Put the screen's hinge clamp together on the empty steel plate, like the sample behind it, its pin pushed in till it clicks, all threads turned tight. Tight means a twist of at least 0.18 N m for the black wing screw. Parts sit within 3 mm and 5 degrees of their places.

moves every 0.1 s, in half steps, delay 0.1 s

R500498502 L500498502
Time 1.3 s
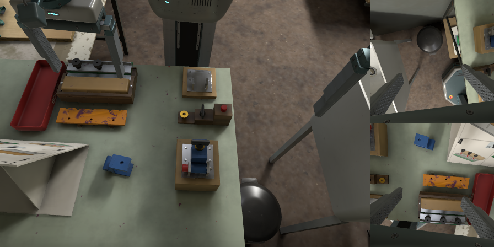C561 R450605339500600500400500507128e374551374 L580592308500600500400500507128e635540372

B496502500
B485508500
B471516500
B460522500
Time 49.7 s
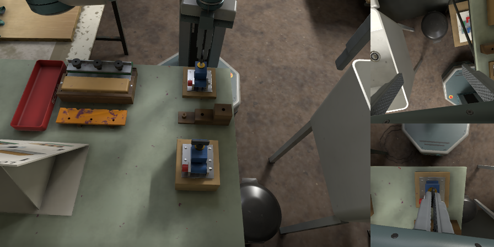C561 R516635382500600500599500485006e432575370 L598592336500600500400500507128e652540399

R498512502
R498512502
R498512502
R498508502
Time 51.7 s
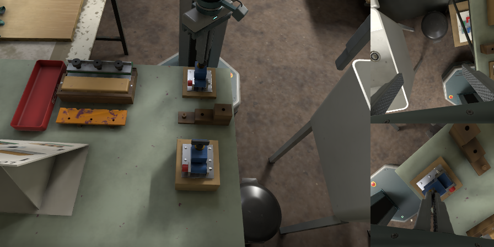C561 R516639382500600499419500441006e432563373 L598592336500600500400500507128e652540399

R498500502500636498500
R498500502500636498500
R498500502500636500500e504470508
R498500502500636500500
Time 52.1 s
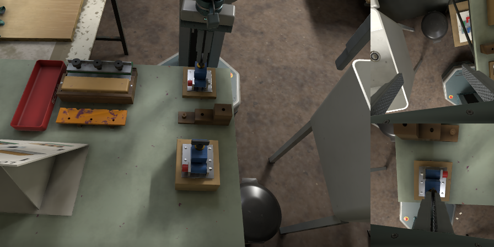C561 R516639382500600500402500522006e432557374 L598592336500600500400500507128e652540399

R500500502500628498500e506466512
R500500502500594498500
R500500502500560498500
R500500502500538498500
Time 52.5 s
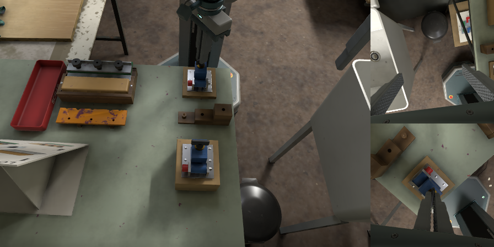C561 R516639382500600500445500584006e434550376 L598592336500600500400500507128e652540399

R498500502500532498500
R498500502500530500500
R500502504500528500500e516454516
R500502504500526500500e539394545
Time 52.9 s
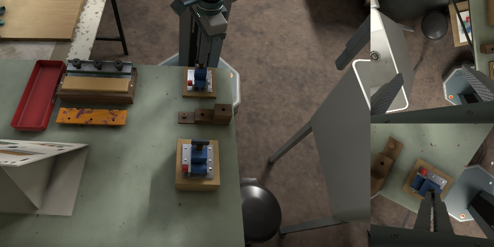C561 R516639382500600500466500594006e434549377 L598592336500600500400500507128e652540399

R500502504500528498500e561358567
R498500502500530500500e573364573
R498500500500524500540e565400559
R498500500498512500540
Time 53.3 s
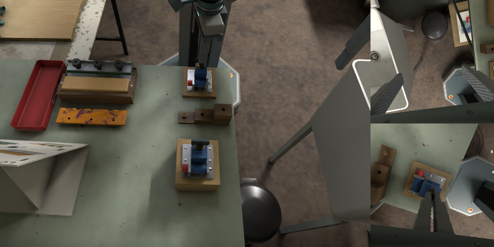C561 R516639382500600500483500599006e443527387 L597592336500600500400500507128e652540399

R496500498498482500538
R496498502498438500500
R498498502500400500500e471542471
R498498502500380500500
